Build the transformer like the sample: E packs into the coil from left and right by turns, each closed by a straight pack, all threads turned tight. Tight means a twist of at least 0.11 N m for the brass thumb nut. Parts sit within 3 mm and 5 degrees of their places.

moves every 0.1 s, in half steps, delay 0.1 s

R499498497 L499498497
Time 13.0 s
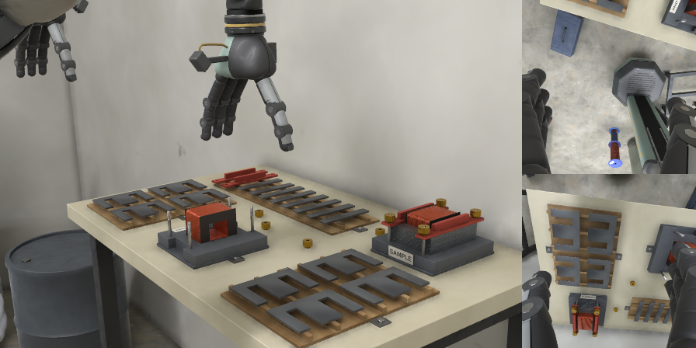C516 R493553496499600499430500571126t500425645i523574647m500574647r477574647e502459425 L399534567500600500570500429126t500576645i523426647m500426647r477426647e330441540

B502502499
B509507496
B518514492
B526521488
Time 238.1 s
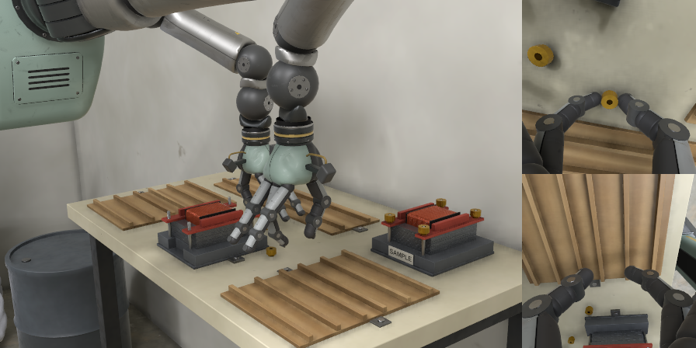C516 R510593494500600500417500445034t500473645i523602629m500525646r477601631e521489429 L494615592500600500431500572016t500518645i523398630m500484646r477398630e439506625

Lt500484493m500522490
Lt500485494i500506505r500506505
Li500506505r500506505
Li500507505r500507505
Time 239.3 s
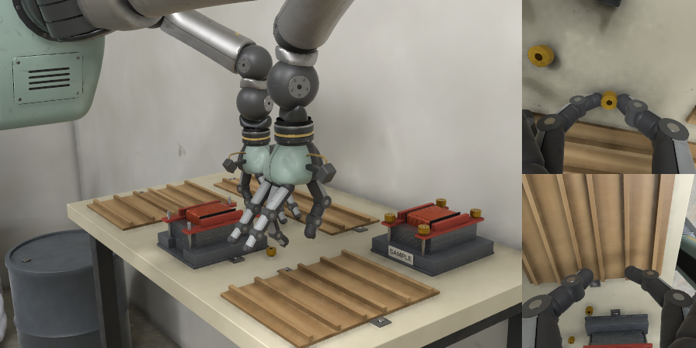C516 R510593494500600500417500445034t500473645i523602629m500525646r477601631e521489429 L495615592500600500431500572012t500516644i523403633m500486646r477407637e439506625

Li500495495r500497498
hold
hold
hold
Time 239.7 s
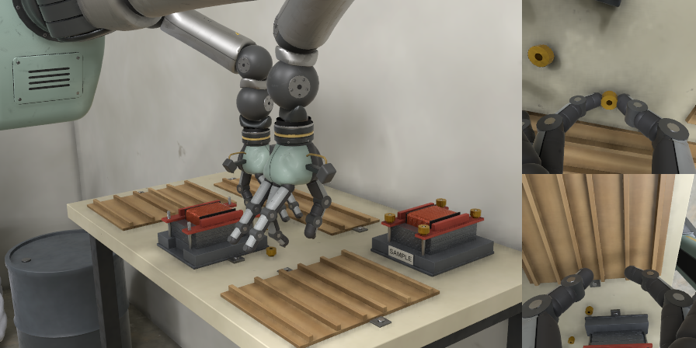C516 R510593494500600500417500445034t500473645i523602629m500525646r477601631e521489429 L495615592500600500431500572012t500516644i523398629m500486646r477404635e439506625

L498476499
L497450498
L494418494500498500500e495450508
L488400485500492500500e493436507
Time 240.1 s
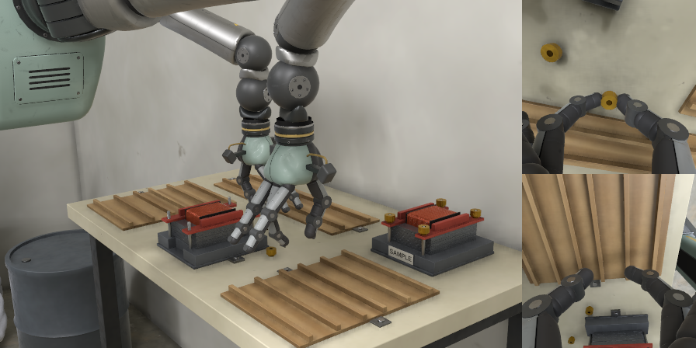C516 R510593494500600500417500445034t500473645i523602629m500525646r477601631e521489429 L494605592500600500430500572012t500516644i523398629m500486646r477404635e438500627

L473404460500474500500e498432499
L458424436500454500500e505440489
L448458418500440500500e511462483
L446486414499434502500e520482475
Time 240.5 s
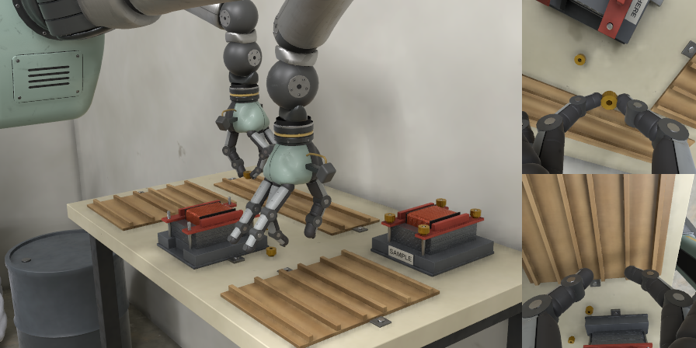C516 R510593494500600500417500445034t500473645i523602629m500525646r477601631e521490429 L487589579500600500412500548012t500516644i523398629m500486646r477404635e438488626

L457496430499444502500e522486476
L471500456500462500500e517492480
L483500478500480500500
hold
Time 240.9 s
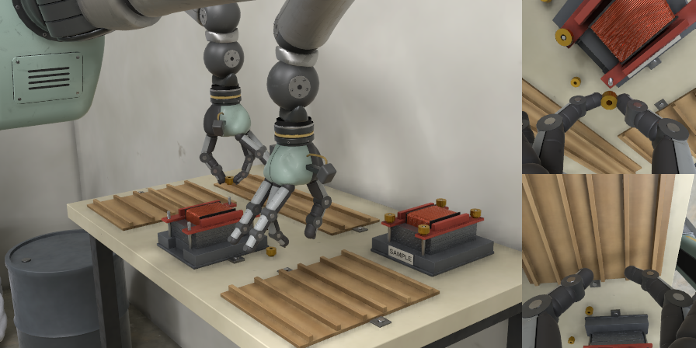C516 R510593494500600500417500445034t500473645i523602629m500525646r477601631e521489429 L480589568500600501402500520012t500516644i523398629m500486646r477404635e442486622

hold
hold
L497512501
L497522501
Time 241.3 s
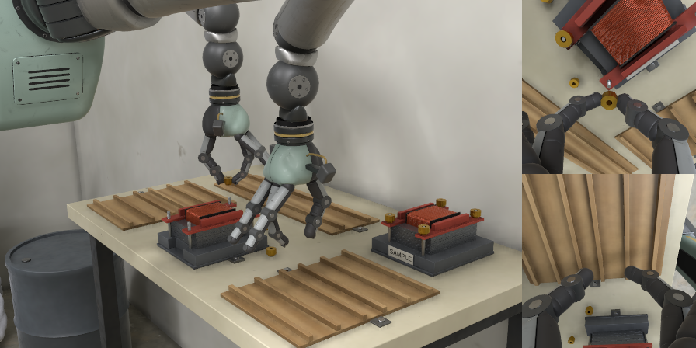C516 R510593494500600500417500445034t500473645i523602629m500525646r477601631e521489429 L480590568500600500402500519012t500516644i523398629m500486646r477404635e442486622

L499526502
L499524502
L497518501
L497512501
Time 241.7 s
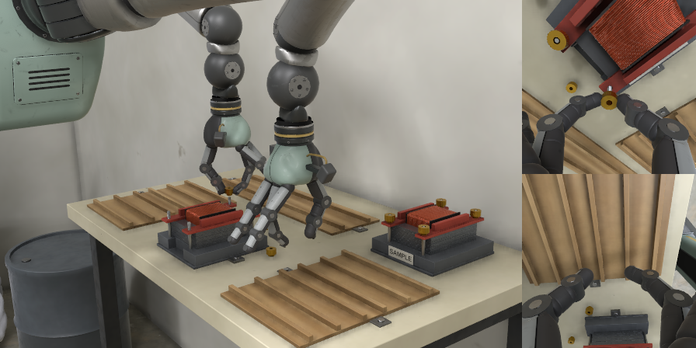C516 R510593494500600500417500445034t500473645i523602629m500525646r477601631e521489429 L481595568500600500402500519012t500516644i523398629m500486646r477404635e443490621

L496510500
L496510500
hold
L499500502
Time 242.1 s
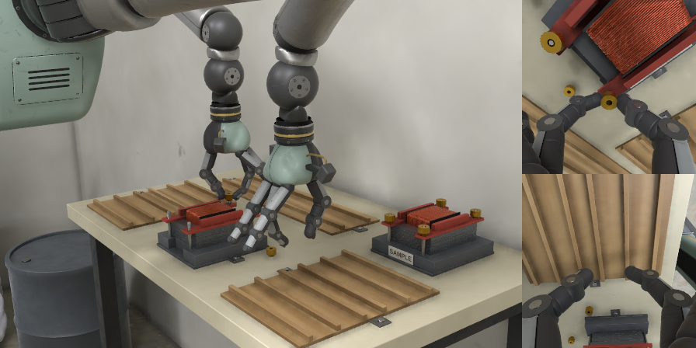C516 R510593494500600500417500445034t500473645i523602629m500525646r477601631e521489429 L480597568500600500402500519012t500516644i523398629m500486646r477404635e443491621

hold
hold
L497502501
L497506501498506499500
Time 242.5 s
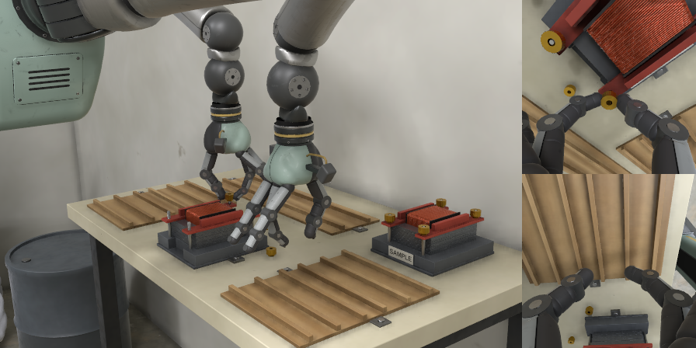C516 R510593494500600500417500445034t500473645i523602629m500525646r477601631e521489429 L481598568500600500402500519012t500516644i523398629m500486646r477404635e443492621

L497506501498536499500
L497502501500566500500e505482492
L497500501500582500500
L496500500500584500500
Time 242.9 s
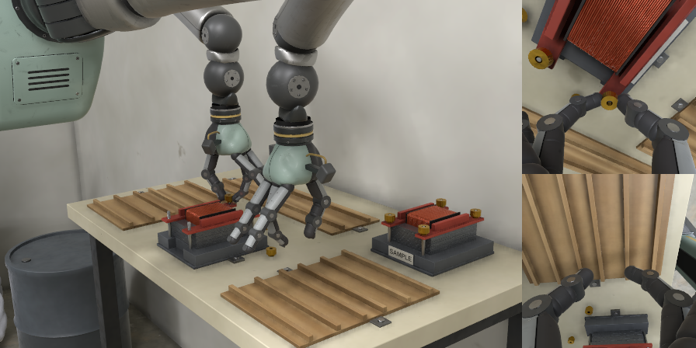C516 R510593494500600500417500445034t500473645i523602629m500525646r477601631e521489429 L480598568500600500418500557012t500516644i523398629m500486646r477404635e443489620

L496502500500584500500
L497502501500586500500e507480488
L497500501500584500500
L496500500500584500500
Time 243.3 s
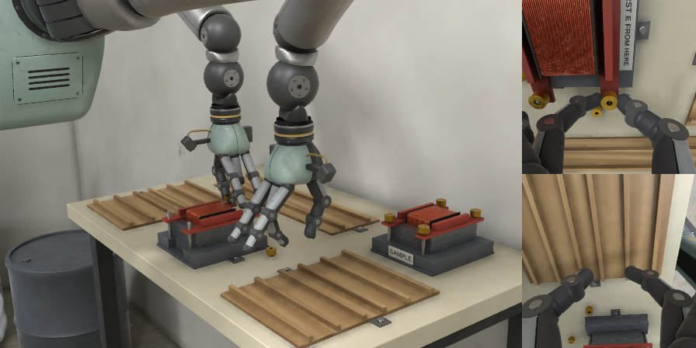C516 R510593494500600500417500445034t500473645i523602629m500525646r477601631e521489429 L480598568500600500467500594012t500516644i523398629m500486646r477404635e444485619

L496500500500584500500e506480487
L497502501500578500500
L497500501500550500500
hold
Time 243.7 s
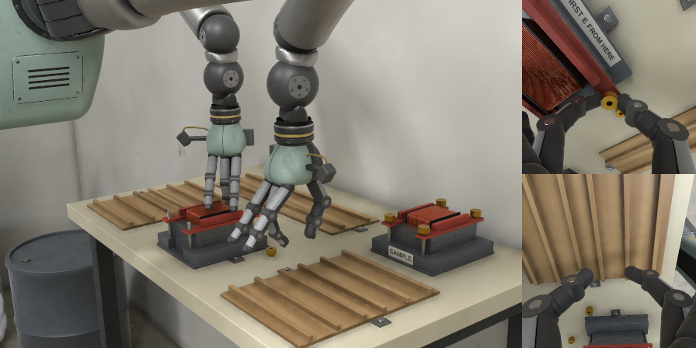C516 R510593494500600500417500445034t500473645i523602629m500525646r477601631e521489429 L480598568500600500519500598012t500516644i523398629m500486646r477404635e445481617

L497500501500502500500
hold
Lt500489496i500501501m500515494r500498498
Lt500496499m500505498r500499499
Lt500501500i500499500m500500501r500500501
Li500499499m500499500
Lt500501500r500501501
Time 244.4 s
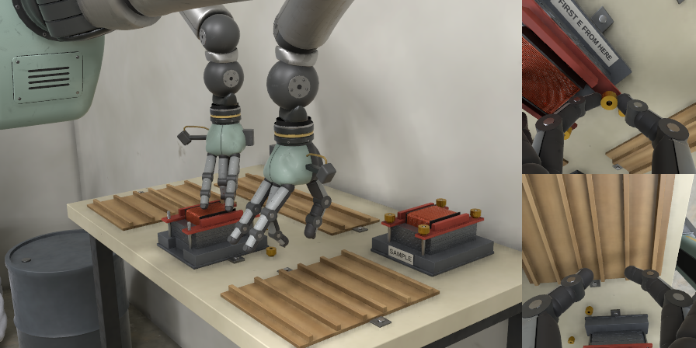C516 R510593494500600500417500445034t500473645i523602629m500525646r477601631e521489429 L480598568500600500520500598015t500518645i523397629m500484646r477403634e445481616

L496490500t500501500i500501500m500500499
L497480501t500503500m500498500
L497474501t500504500m500497500
L497476501500492500500t500503500
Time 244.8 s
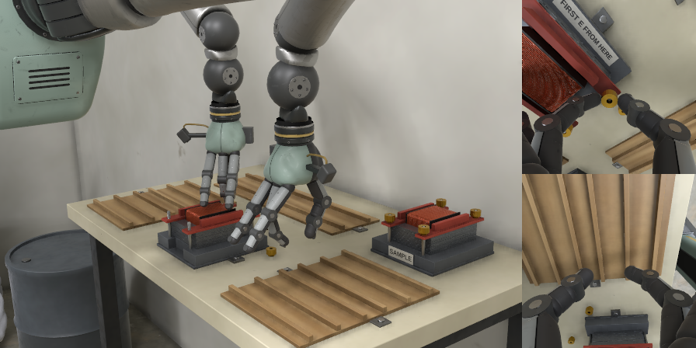C516 R510593494500600500417500445034t500473645i523602629m500525646r477601631e521489429 L480596568500600500520500598019t500520645i523399629m500483646r477404635e444479617

L497484501500456500500m500497500r500497497e497496501
L498494499500418500500i500500501r500495496e497514508
L500498500500400500500i500498500r500496497
L498500503500404500500r500494494e497526512
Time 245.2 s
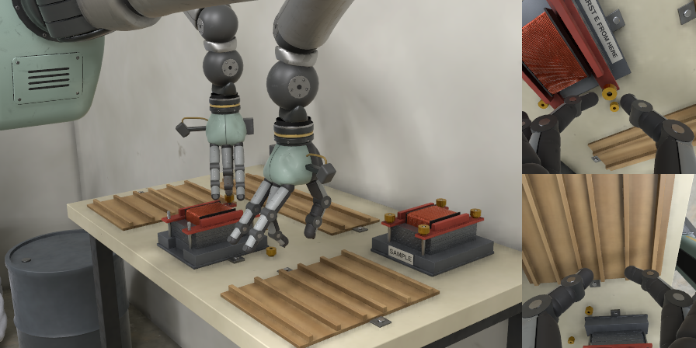C516 R510593494500600500417500445034t500473645i523602629m500525646r477601631e521489429 L480593568500600500479500598024t500522645i523398629m500480646r477403634e443481619

L496500502500438500500r500496496
Lt500501500
Li500499499
L498498499501500498500
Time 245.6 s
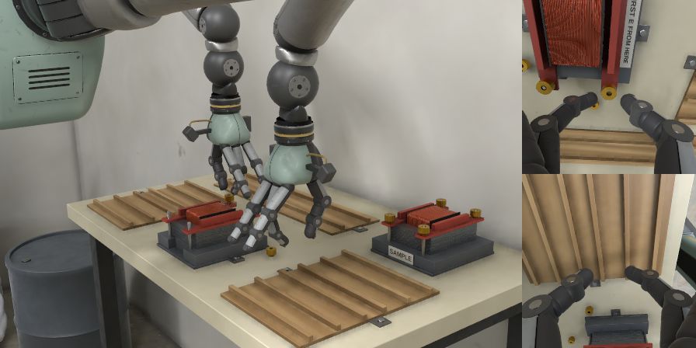C516 R510593494500600500417500445034t500473645i523602629m500525646r477601631e521489429 L480593568500600500445500583025t500522645i523399631m500480646r477398629e443483620

hold
L497498501500500500500
hold
Lt500491500i500498498m500509500
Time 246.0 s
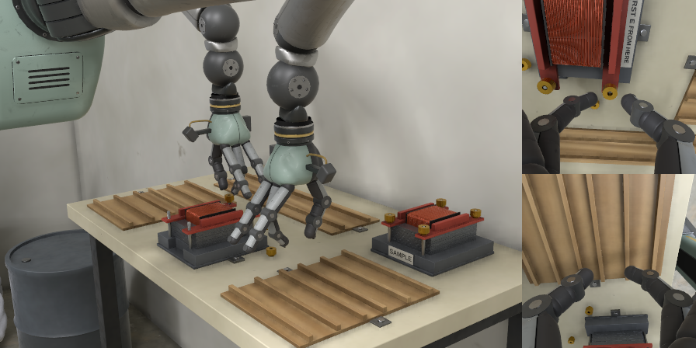C516 R510593494500600500417500445034t500473645i523602629m500525646r477601631e521489429 L480593568500600500444500583025t500523645i523399631m500480646r477398629e443482619

Lt500489500m500509501
Lt500490500m500510501
Li500497497m500507500
hold
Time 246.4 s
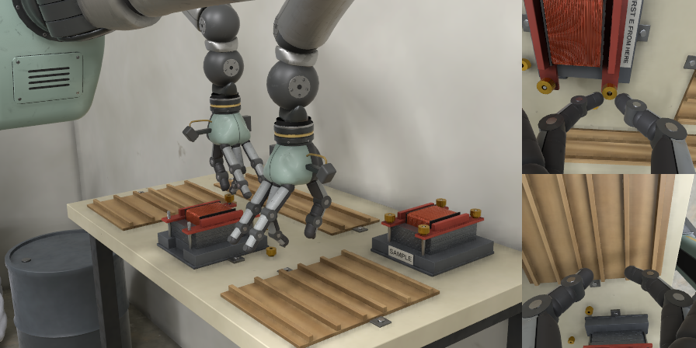C516 R510593494500600500417500445034t500473645i523602629m500525646r477601631e521489429 L480593568500600500444500583007t500514645i523399631m500489647r477398629e443482619

hold
hold
hold
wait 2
L497500501500452500500
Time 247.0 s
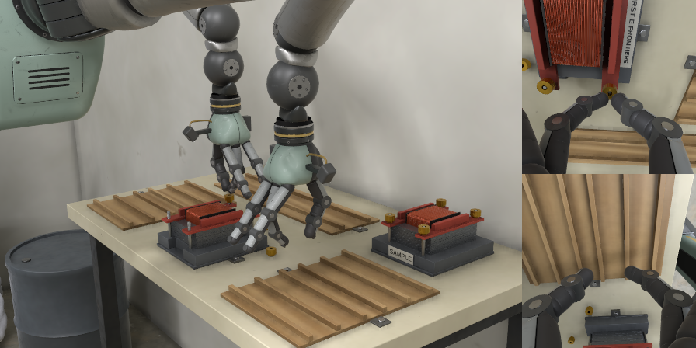C516 R510593494500600500417500445034t500473645i523602629m500525646r477601631e521489429 L480593568500600500444500583002t500512645i523399631m500492647r477398629e443482619

L496500502500402500500e496524510
L498500503500382500500
L499498502501384498500
L497498501501382498500e496524510
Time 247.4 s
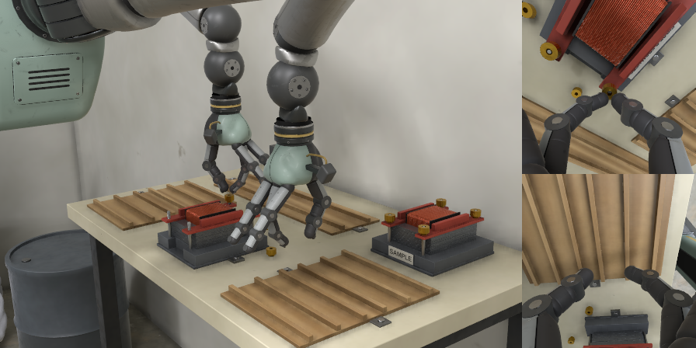C516 R510593494500600500417500445034t500473645i523602629m500525646r477601631e521489429 L481593568500600500402500519002t500512645i523399631m500492647r477398629e442488622

L496500500498390499500
L496510500500430500500
L497518501500482500500
L497514501500544500500e505496496
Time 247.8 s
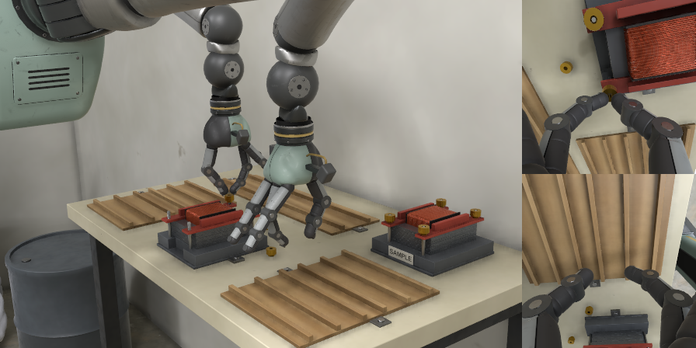C516 R510593494500600500417500445034t500473645i523602629m500525646r477601631e521489429 L481595568500600500405500468001t500512645i523399631m500493645r477398629e442492623

L496510500500592500500m500498502e506480490
L494510498500614500500t500499500m500496503
L493510500500620500500m500495504
L494510501501618503500e510478485
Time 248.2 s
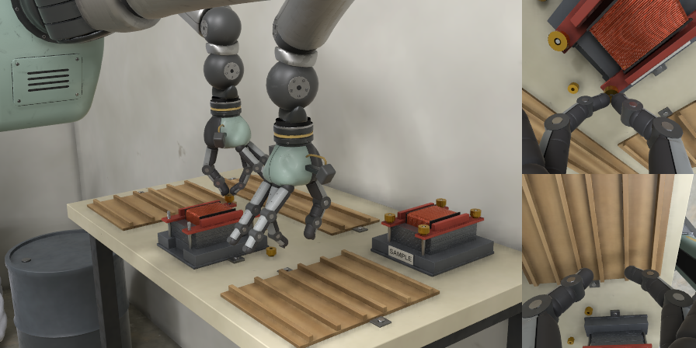C516 R510593494500600500417500445034t500473645i523602629m500525646r477601631e521490429 L481595568501600500409501541000t500511645i523399631m500494645r477398629e442487621

L493510503501620503500m500494504e510478485
L493510503502620501500m500493504e510480485
L493510503500618500500m500491504e508476484
L492510505502620501500m500490504e508472479
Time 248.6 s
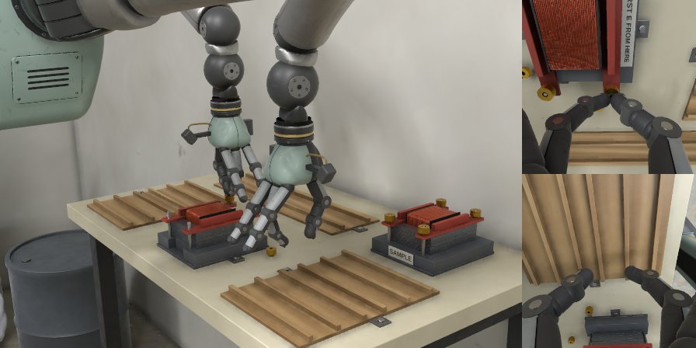C516 R510593494500600500417500445034t500473645i523602629m500525646r477601631e521489429 L481595568501600500472501596000t500511645i523399631m500494646r477398629e444481618

L492510505502620501500m500489505e509476478
L493510503502620501500e509482482
L493512503502620501500e510482480
L494512506502618501500t500501500m500491504e510478476
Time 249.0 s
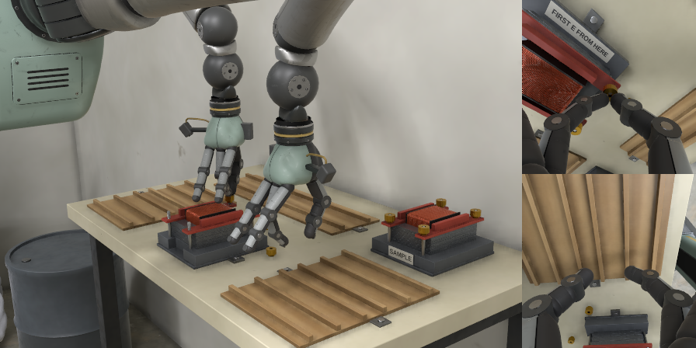C516 R510593494500600500417500445034t500473645i523602629m500525646r477601631e521489429 L481595568501600500556500583001t500511645i523399631m500492646r477398629e445475614

L494512506502618501500m500492504e510476473
L495512504502618501500m500493504e508486479
L496512507502620501500m500494504e505500492
L496512507500620500500m500495504e504506498
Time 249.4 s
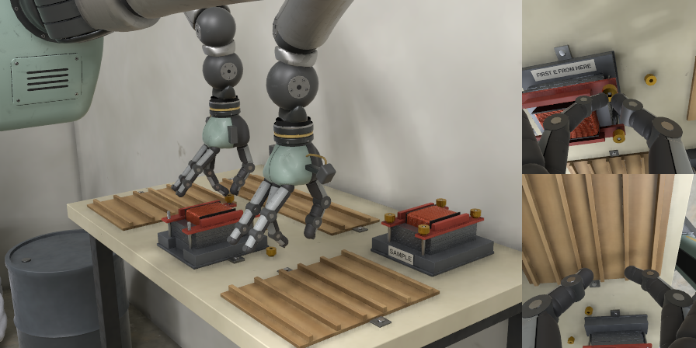C516 R510593494500600500417500445034t500473645i523602629m500525646r477601631e521489429 L480595568500600500599500511002t500512645i523399630m500492646r477398629e446470611

L496512507500620500500m500497503e503510502
L498512506500620500500m500497503e506510499
L501512506500616500500e505508496
L502512504501618498500e503512502
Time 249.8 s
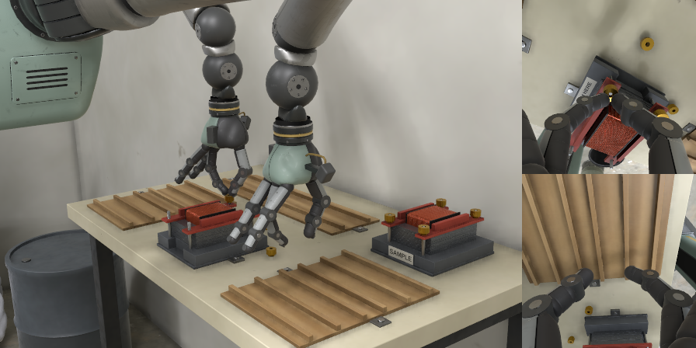C516 R510593494500600500417500445034t500473645i523602629m500525646r477601631e521489429 L480595568499600500573500431001t500512645i523399630m500493646r477398629e446470611

L502510504501620498500e504510500
L502512501500620500500e504510500
L502510501498618499500m500495504e504508498
L501510498498616499500t500499500m500494504e503508499
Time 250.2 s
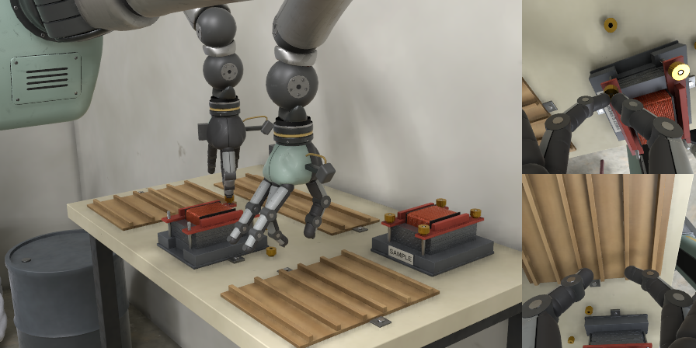C516 R510593494500600500417500445034t500473645i523602629m500525646r477601631e521489429 L480595569499600500495500400000t500512645i523399630m500494646r477398629e446471611

L501512498498618499500m500492504e505506496
L499510497498620499500m500490505
L498510496500612500500m500488505
L498510496500572500500m500487505
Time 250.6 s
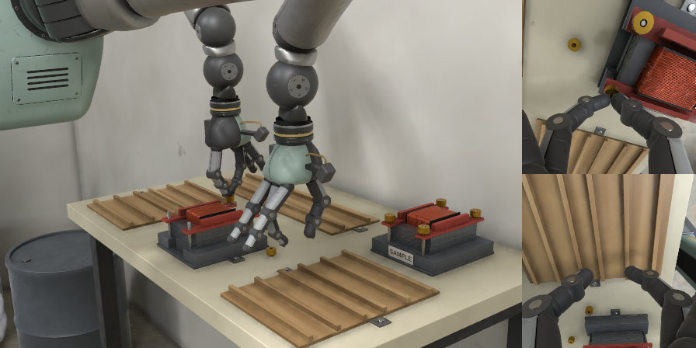C516 R510593494500600500417500445034t500473645i523602629m500525646r477601631e521489429 L481595569500600501422501438000t500511645i523399630m500494646r477398629e446468608

Lm500485505
L497512498497506501500m500485505
Lm500485505
L498510499t500501500m500486505
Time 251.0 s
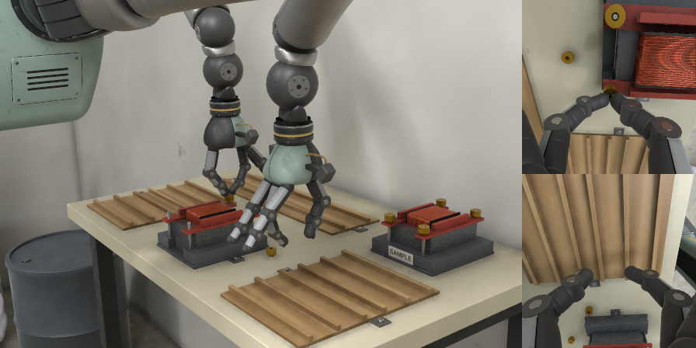C516 R510593494500600500417500445034t500473645i523602629m500525646r477601631e521489429 L480595569500600500415500447000t500511645i523398630m500493645r477398629e446467607

L498508499m500487505
L498498499t500502501m500489505
L498490499500494500500t500502501m500490505
L499490502500454500500t500501500m500492504
L497494501500410500500m500503499
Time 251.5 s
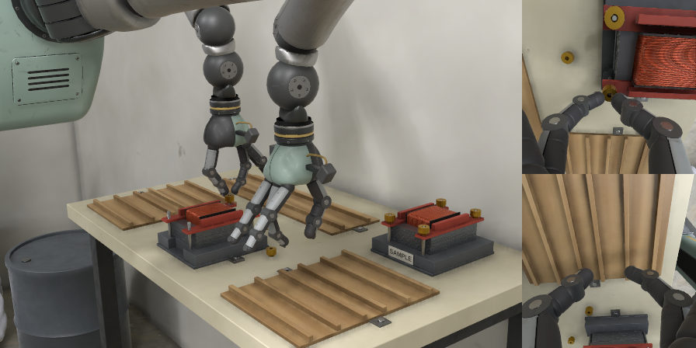C516 R510593494500600500417500445034t500473645i523602629m500525646r477601631e521489429 L481594568500600500419500442010t500512645i523398630m500484650r477398629e446467609

L496496500500390500500t500499500m500507497
L494498501500384500500m500508497
L497500501501382498500e496526521
L497500501501384498500
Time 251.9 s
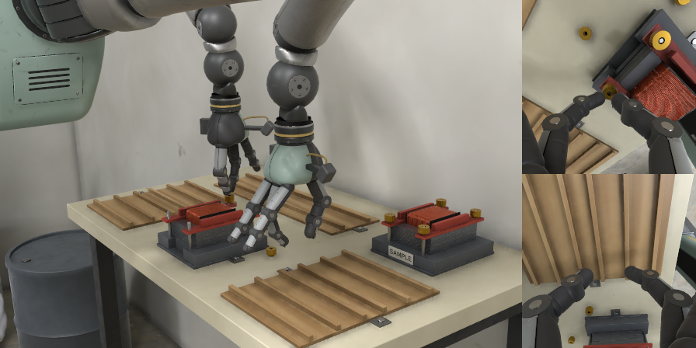C516 R510593494500600500417500445034t500473645i523602629m500525646r477601631e521489429 L480593569500600500487500401004t500512645i523398630m500490647r477398629e444473614

L496500500500386500500
L497498501498384499500
L497498501500384500500e497528517
L496500500500384500500
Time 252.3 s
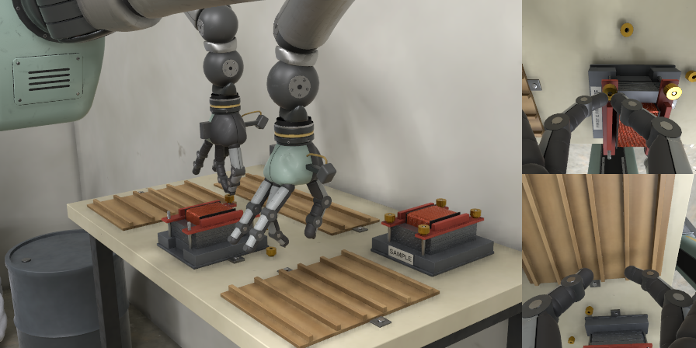C516 R510593494500600500417500445034t500473645i523602629m500525646r477601631e521489429 L480593569500600500567500426002t500511645i523398630m500491647r477398629e443479618

L497500498501384498500
L498500499501384498500e499528509
L498498499500384500500
L497498501500386500500
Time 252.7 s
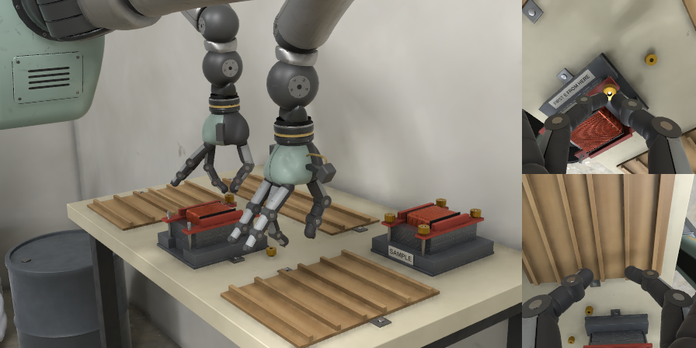C516 R510593494500600500417500445034t500473645i523602629m500525646r477601631e521489429 L480593568500600500600500504002t500511645i523398630m500491647r477398629e442485621

L497500501500384500500e496526510
L497500501500384500500
L497500501500384500500
L497500501500384500500e499514502
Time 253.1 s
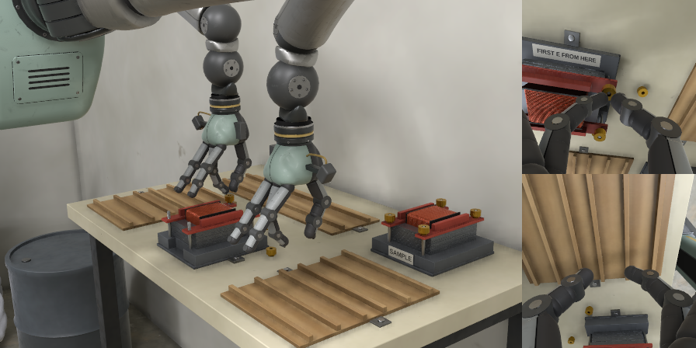C516 R510593494500600500417500445034t500473645i523602629m500525646r477601631e521489429 L480593568500600500562500578002t500511645i523398630m500491647r477398629e442491623

L498498499501384498500e503494495
L498498499501384498500
L498498499500384500500e501502498
L496500502500382500500e502494497
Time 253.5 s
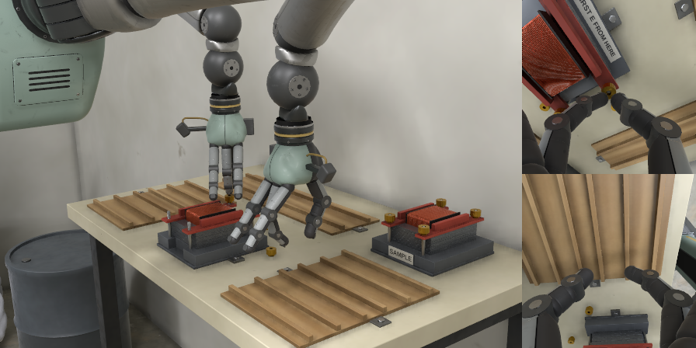C516 R510593494500600500417500445034t500473645i523602629m500525646r477601631e520490429 L480593568500600500481500598002t500511645i523398630m500491647r477398629e442492623

L496498502500384500500
L497498501498386499500e499498502
L497500501498382499500e499498502
L497498501501384498500
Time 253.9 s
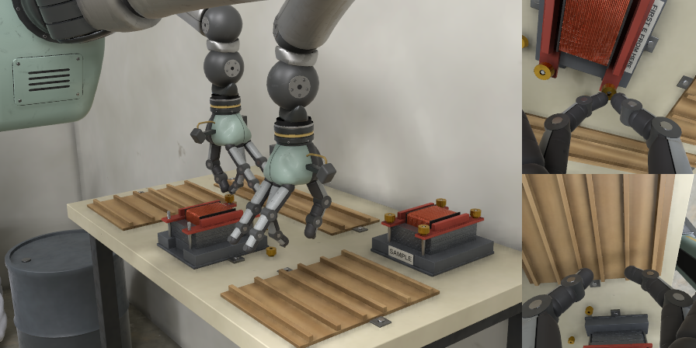C516 R510593494500600500417500445034t500473645i523602629m500525646r477601631e521489429 L481593568500600500413500549002t500511645i523398630m500491647r477398629e442491623

L497500501500384500500e498526503
L497502501500392500500
L496510502500432500500
L497516501500482500500
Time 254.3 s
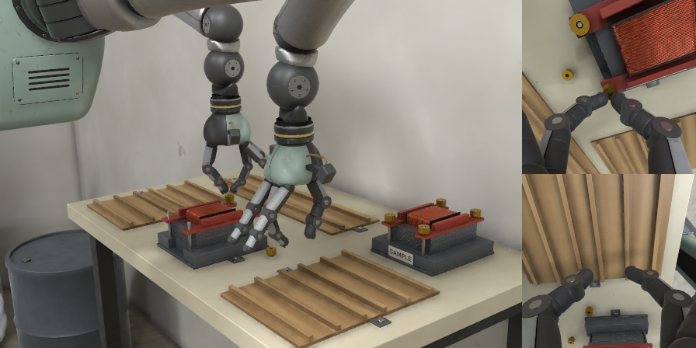C516 R510593494500600500417500445034t500473645i523602629m500525646r477601631e521489429 L481594568500600500404500471002t500511645i523398630m500491647r477398629e441496624

L497512501500544500500e504496498
L496510500500592500500e506480494
L494510498500614500500m500497502e506478494
L493510500500618500500t500500499m500496503e506482490
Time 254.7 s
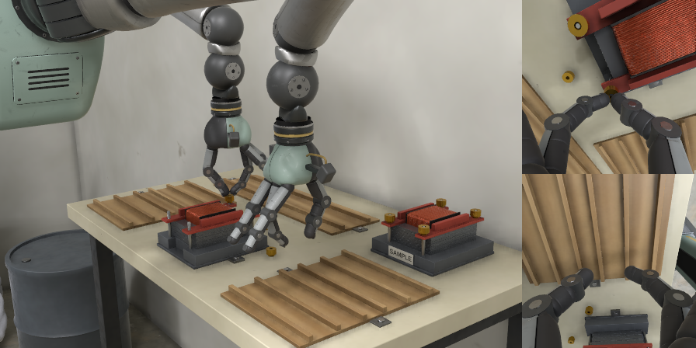C516 R510593494500600500417500445034t500473645i523602629m500525646r477601631e521489429 L481595568500600500400500510000t500511645i523398630m500493646r477398629e442492623

L494510501502620501500m500495504e507480488
L493510503501620503500e507480488
L493510503501618503500e505488492
L492510505502620501500m500493504e505490492
